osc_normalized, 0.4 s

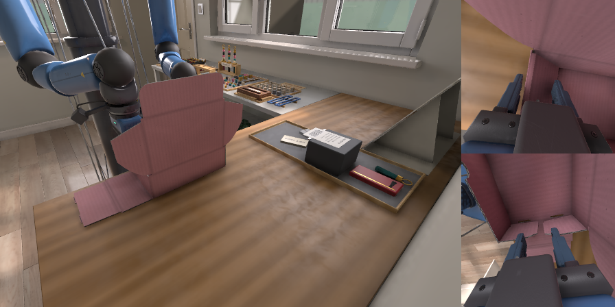R 434 -84 842, -4 -3 -100, 100 -1 -4, 46. L 463 127 814, 53 -1 -85, -1 -100 0, 54. Base. Camera 963 -204 1158, -66 54 -53, 64 77 0

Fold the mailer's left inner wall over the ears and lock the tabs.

[0.000, 0.000, 0.000, 0.000, 0.000, 0.000, 0.00, 0.001, 0.010, -0.035, 0.000, 0.000, 0.000, -0.06, 0.000, 0.000, 0.000]
